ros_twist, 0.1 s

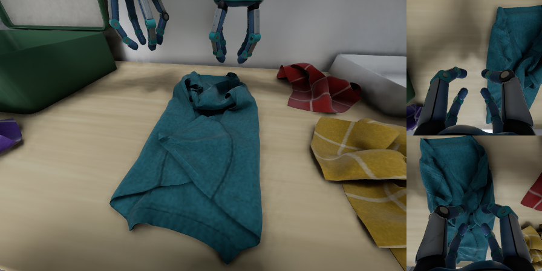R 507 -22 906, 5 0 -100, -76 -65 -4, 40, tips 0 -26 123, 26 0 123, 0 27 123, -27 0 123. L 516 161 924, 8 -2 -100, 65 -75 7, 40, tips 0 26 123, 26 0 123, 0 -27 123, -26 0 123. Base. Head 5 42. Camera 161 7 982, 74 7 -67, 9 -100 0

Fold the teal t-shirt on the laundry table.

right_twist: {linear: {x: 0.034, y: 0.007, z: -0.012}, angular: {x: 0.00, y: 0.05, z: 0.00}}
right_gripper: {position: 0.023}
right_thumb: {thumb_x: 0.000, thumb_y: 0.050, thumb_z: -0.025}
right_index: {index_x: -0.079, index_y: 0.000, index_z: -0.040}
right_middle: {middle_x: 0.000, middle_y: -0.074, middle_z: -0.040}
right_ring: {ring_x: 0.074, ring_y: 0.000, ring_z: -0.040}
left_twist: {linear: {x: 0.000, y: 0.000, z: 0.000}, angular: {x: 0.00, y: 0.00, z: 0.00}}
left_gripper: {position: 0.040}
left_thumb: {thumb_x: 0.000, thumb_y: 0.000, thumb_z: 0.000}
left_index: {index_x: 0.000, index_y: 0.000, index_z: 0.000}
left_middle: {middle_x: 0.000, middle_y: 0.000, middle_z: 0.000}
left_ring: {ring_x: 0.000, ring_y: 0.000, ring_z: 0.000}
cmd_vel: {linear: {x: 0.000, y: 0.000}, angular: {z: 0.00}}
head: {pan: 0.00, tilt: 0.00}
